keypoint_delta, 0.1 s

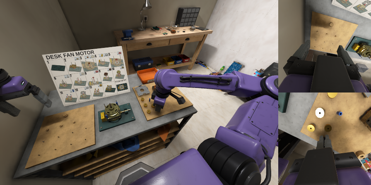R 108 438 298, 0 100 0, 41 0 91, 7. L -415 299 208, 0 100 0, 92 0 39, 94. Base. Head -23 46. Camera 476, 0 72 70, 100 0 0

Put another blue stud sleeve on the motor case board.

R500500500496500490505500510 L500500500 B500500500
